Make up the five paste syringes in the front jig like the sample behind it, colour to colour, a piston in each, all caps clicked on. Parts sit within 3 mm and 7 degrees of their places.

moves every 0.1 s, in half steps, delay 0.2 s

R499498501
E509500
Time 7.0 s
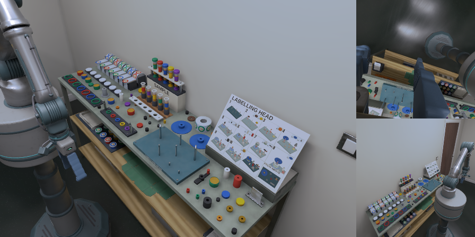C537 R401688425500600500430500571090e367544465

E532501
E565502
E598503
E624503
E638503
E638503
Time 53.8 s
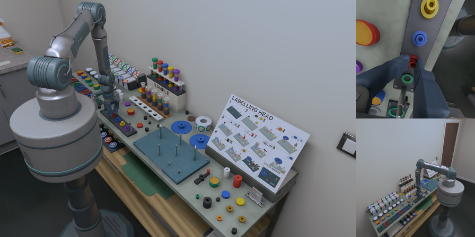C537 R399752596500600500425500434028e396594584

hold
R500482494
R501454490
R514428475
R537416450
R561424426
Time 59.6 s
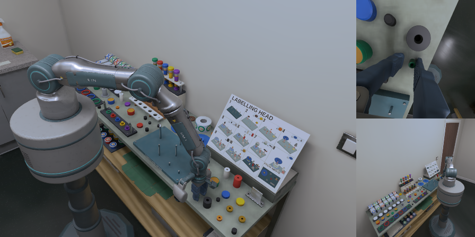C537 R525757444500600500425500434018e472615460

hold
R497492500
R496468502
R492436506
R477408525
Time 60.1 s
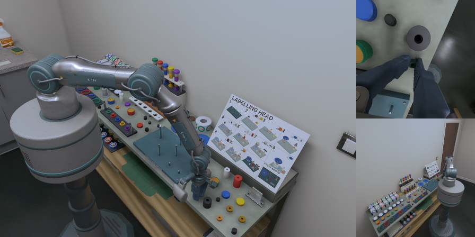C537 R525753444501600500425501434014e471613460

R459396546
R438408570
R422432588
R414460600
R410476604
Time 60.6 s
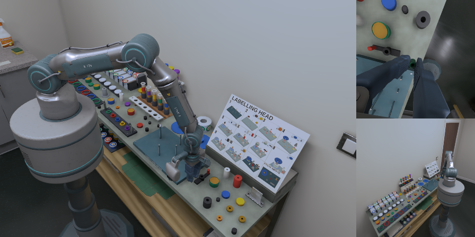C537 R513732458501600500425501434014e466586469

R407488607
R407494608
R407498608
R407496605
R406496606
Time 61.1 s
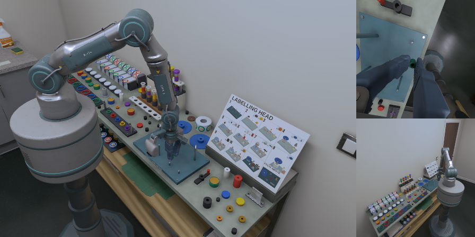C537 R490729486501600500425501434014e463574487

R407498608
R409498606
R409496606
R408496606
R410496607
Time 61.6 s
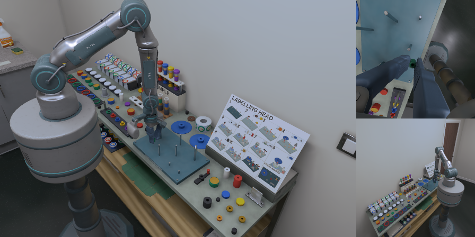C537 R466729515501600500425501434014e458571513

R410496607
R410498607
R407498608
R407498608
R409498606
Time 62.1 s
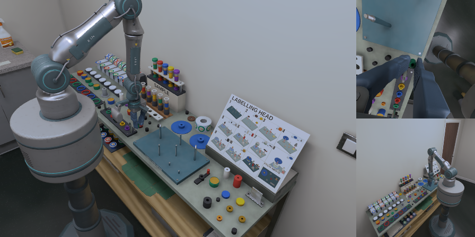C537 R443728543501600500425501434014e441570543

R410498607
R410498608
R410498608
R410498605
R411502603
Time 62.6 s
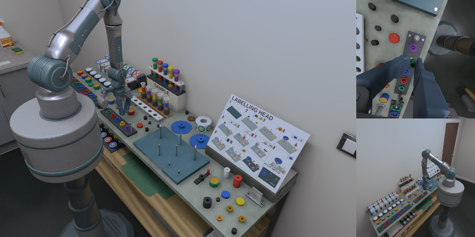C537 R418728572500600500425500434014e414569565

R413510605
R414522606
R420544597
R431564581
R456572552
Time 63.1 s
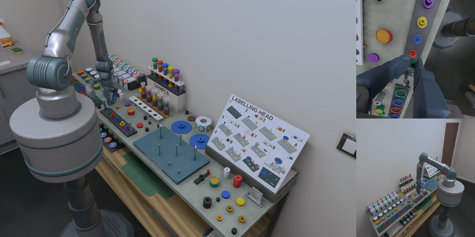C537 R394735601501600500425500434014e391577578

R482564524
R495538506
R499512499
hold
hold
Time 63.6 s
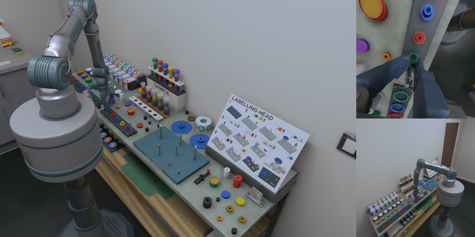C537 R390746606500600501425500434014e387589584

hold
hold
R503498497
R504498496
hold
hold
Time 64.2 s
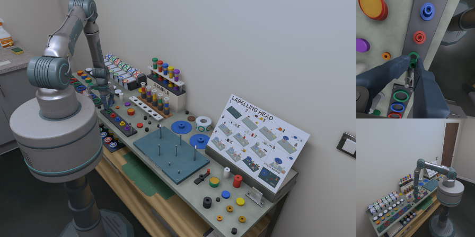C537 R390746606500600501425500434014e387590584

hold
R500510497
R500522497
R500524497
R500520497
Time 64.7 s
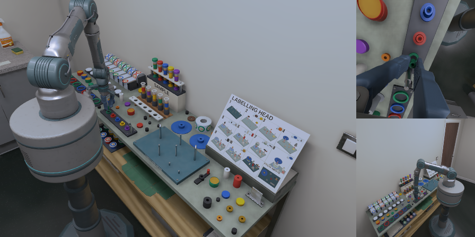C537 R390749606500600501425500434014e387592585

R500516497
R500512497
R500502497
hold
hold
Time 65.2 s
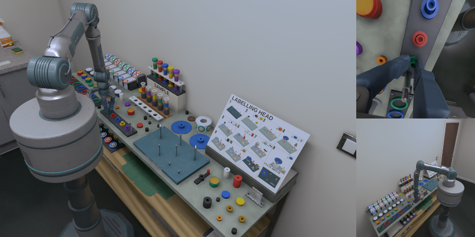C537 R390753606500600501425500434014e387596586

R500496497500500500540
R500496497500500500540
R500496497500500500540
R500498497500500500523
hold
hold
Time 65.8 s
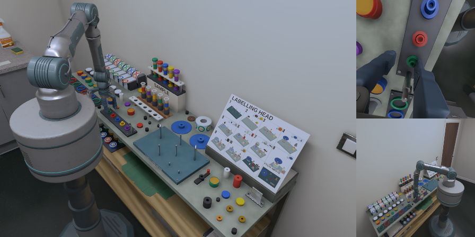C537 R390753606500600500425500434056e387596586

R503482497
R505456497
R530438502
R566436510
R602448518
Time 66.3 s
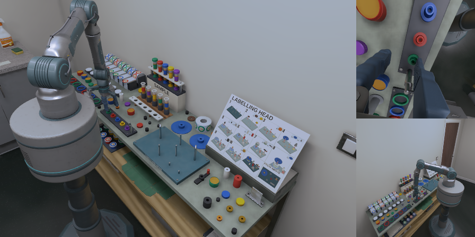C537 R392745606500600501425500434056e389589584

R623462524
R629476524
R630484525
R626498524
R619514523
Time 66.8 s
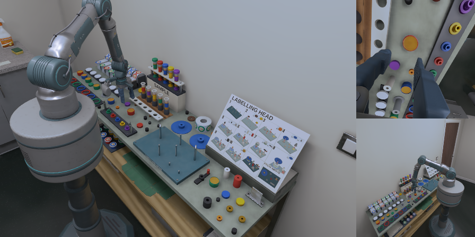C537 R424736613499600500425500434056e410586577

R594530517
R556544509
R523540501
R506520500
hold
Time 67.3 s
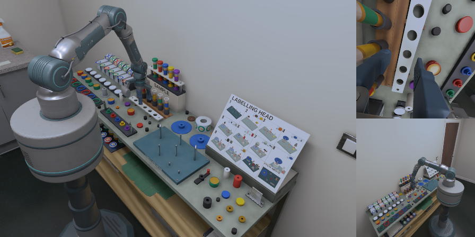C537 R445745617499600500425499434056e422598576

hold
R498498496
R498508496
R500524497
R500538497
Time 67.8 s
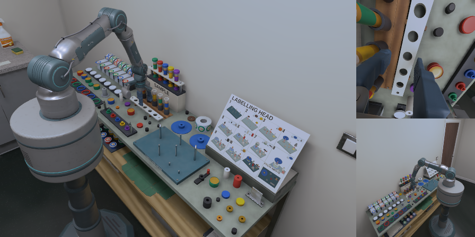C537 R445746617500600500425500434056e422599576

R500544497
R500538497
R503522500
R503508503
hold
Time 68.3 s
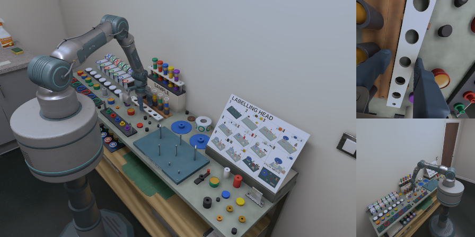C537 R445756618500600500425500434056e423608578

R500498497
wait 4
R498496496
hold
hold
hold
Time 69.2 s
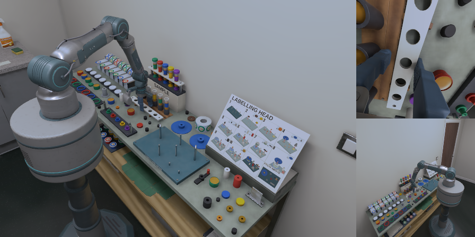C537 R445756618500600500425500434056e423608578

R500498497500500500460
R500498497501500499460
R500496497501500499460
R500496497500500500500
R500496497500500500460
R500496497500500500490
R497482495500500500490
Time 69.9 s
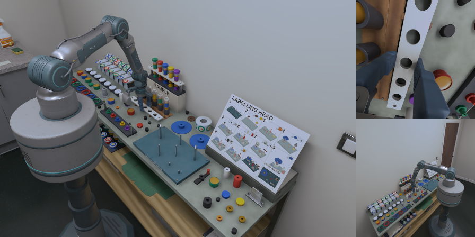C537 R445756618500600500425501434043e423608578

R492456491500500500490
R476432476
R450418453
R426420432
R413430423
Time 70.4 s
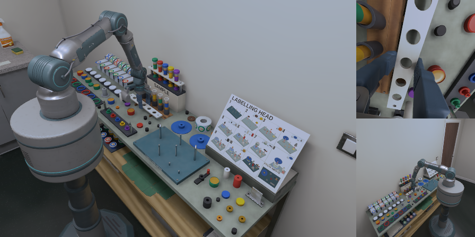C537 R440744613501600501425501434043e420594576

R407444418
R406452416
R409464416
R414480419
R432504437
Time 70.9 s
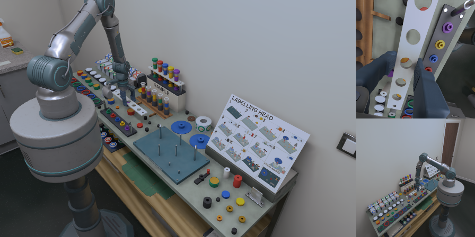C537 R416730592501600501425502434043e407574571

R459530461
R483536480
R495518490500500500500
R500500497
hold
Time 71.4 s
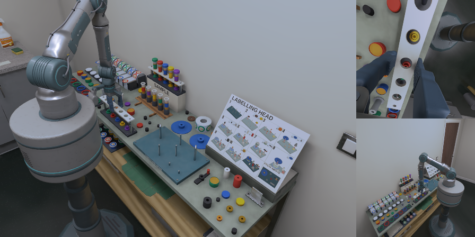C537 R406735583500600500425500434043e403577575

hold
R500514497
R498528496
R498530496
R498522496
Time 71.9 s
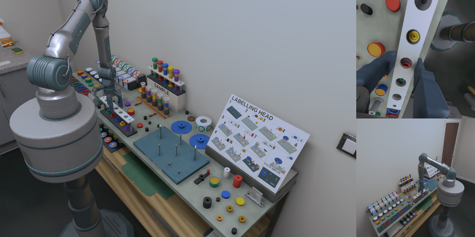C537 R406737583500600500425500434043e403580576

R500516497
R500508497
R500502497
hold
hold
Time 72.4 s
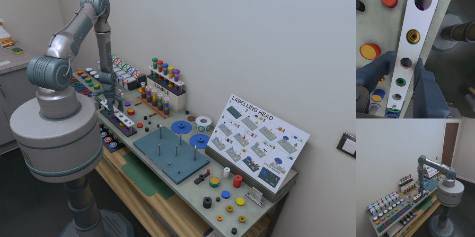C537 R405743583500600501425501434043e404584578

R500498497
R500500497
hold
hold
R500498497500500500511
hold
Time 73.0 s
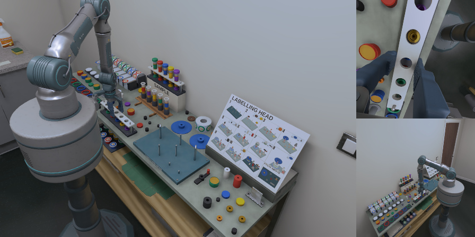C537 R405743583500600501425501434043e404584578

hold
hold
R500494497
R498472496
R500448497
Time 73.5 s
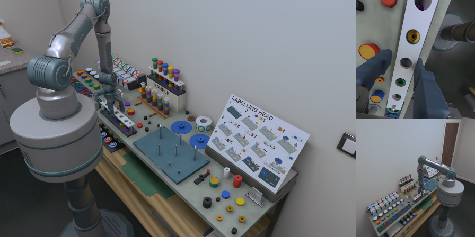C537 R405743583500600500425500434054e404584578

R509430511
R524428530
R546436560
R565450584
R574464597
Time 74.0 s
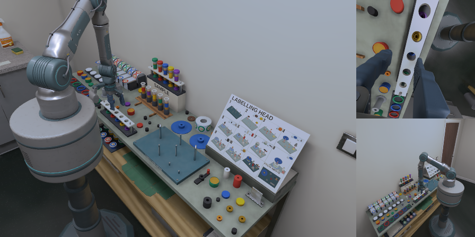C537 R409729587500600501425501434054e404570571

R576472599
R575478599
R576480599
R576484599
R575486599
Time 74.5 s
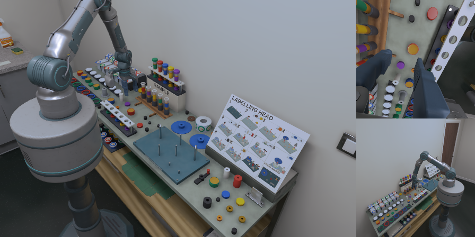C537 R430720616500600500425500434054e410575571

R573492596
R568500587
R549512562
R529522536
R512516516
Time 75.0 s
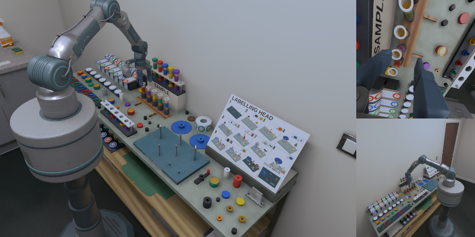C537 R448720640499600499425499434054e417592576

hold
hold
R498498496
hold
hold
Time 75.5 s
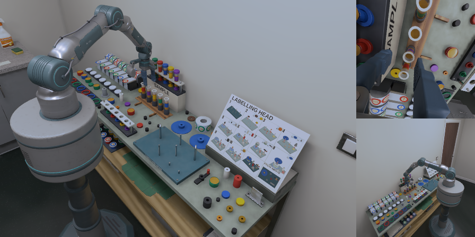C537 R450722643500600500425500434054e418596577

R500514497500500500490
R500532497
R500546497
R501544499
R503530500
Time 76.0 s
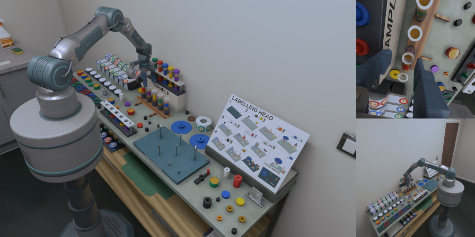C537 R450728643500600500425500434044e418601578

R504514501
R503504500
hold
R500496497
hold
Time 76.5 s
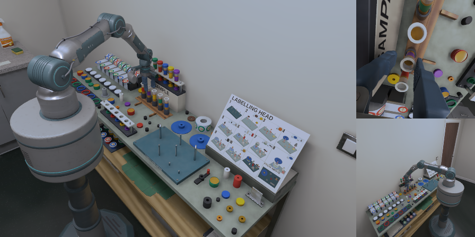C537 R451733643500600500425500434044e419606579

R500496497501500499460
R500496497500500500460
R498496496500500500460
R501498496500500500490
R500494497500500500490
R500474497500500500490
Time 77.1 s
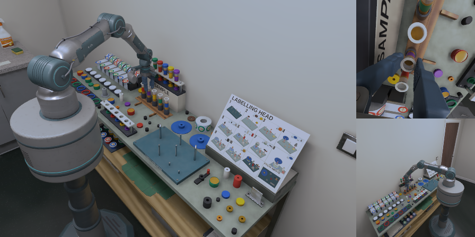C537 R451733644500600500425501434029e419606579

R500450497
R498434496
R498428496
R500416494
R498404487
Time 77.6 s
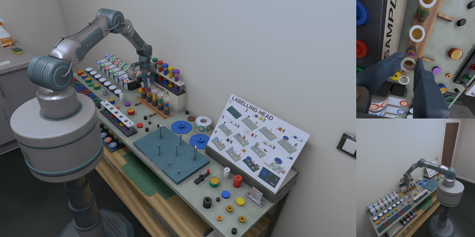C537 R450721643501600501425501434029e418596577

R488412460
R476432425
R467456393
R461472375
R459484368499500501500
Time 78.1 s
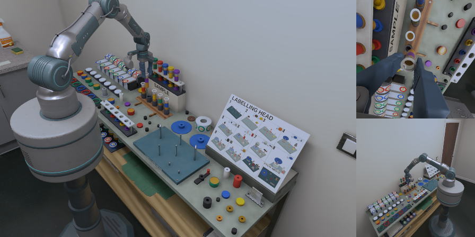C537 R447703633501600501425501434029e414572567

R458490367
R458496367
R458498367
R458502367
R458506367
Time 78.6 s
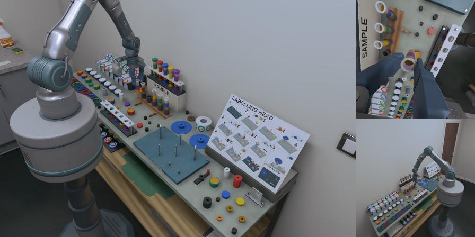C537 R435701595501600501425501434029e411554553

R461518372
R463530385
R474544418
R486546456
R493530483
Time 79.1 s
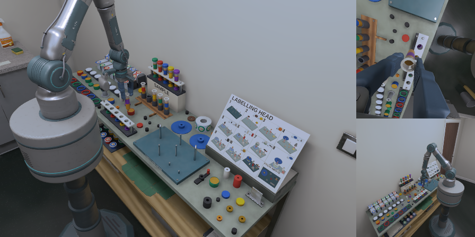C537 R426706566501600501425501434029e414551547

R497510495
hold
hold
R499510499
R497524500
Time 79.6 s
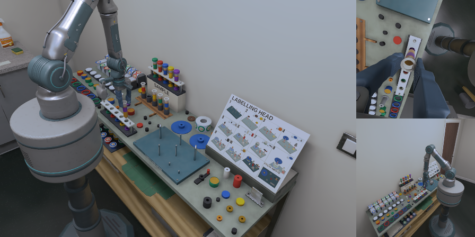C537 R425712563500600500425501434029e416554550

R497534500
R499536499
R500540497
R500542497
R499536499
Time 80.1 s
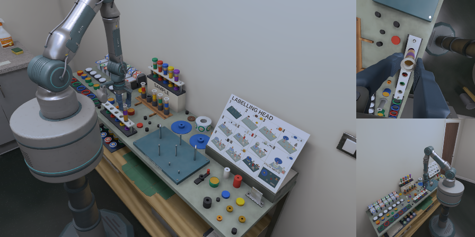C537 R425720563500600500425500434029e420562556

R499528499
R500524497
R498522496
R498522496
R500520497
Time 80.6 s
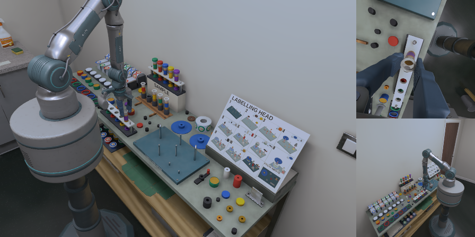C537 R425728563501600501425501434029e423570560

R499518499
R497516497
R498506496
R498498496
R497496495
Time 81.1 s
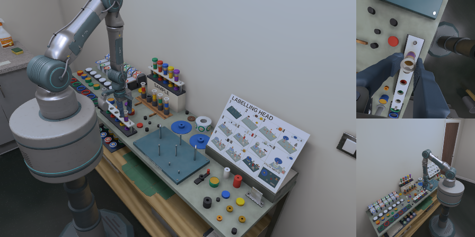C537 R425729563501600501425502434029e423570561

hold
hold
R497498495499500501515
hold
hold
